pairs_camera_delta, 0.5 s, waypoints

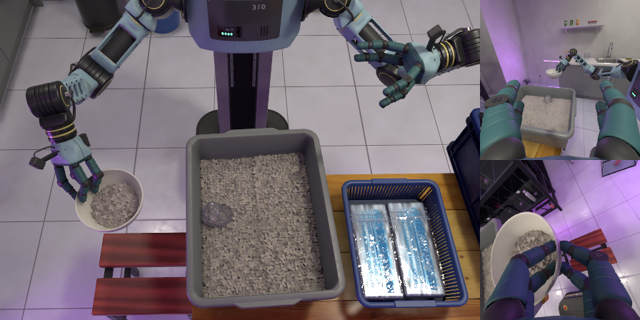R -351 73 976, 20 90 39, -86 -3 51, 0, tips 19 -10 130, 19 6 130, -19 4 129, -19 -10 129. L 281 -181 905, -96 26 -6, -25 -82 51, 112, tips 19 66 131, 19 -66 131, -19 -66 131, -19 66 131. Camera 1921, 0 -50 -87

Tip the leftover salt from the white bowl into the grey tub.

R: position x=+123 y=-21 z=-53 rotation rx=-0.4 ry=-4.4 rz=-7.5 thumb thumb_x=+0 thumb_y=+28 thumb_z=-18 index index_x=+0 index_y=-36 index_z=-28 middle middle_x=+0 middle_y=-32 middle_z=-25 ring ring_x=+0 ring_y=+32 ring_z=-23 | L: position x=+0 y=+0 z=+1 rotation rx=-0.1 ry=+0.0 rz=+0.1
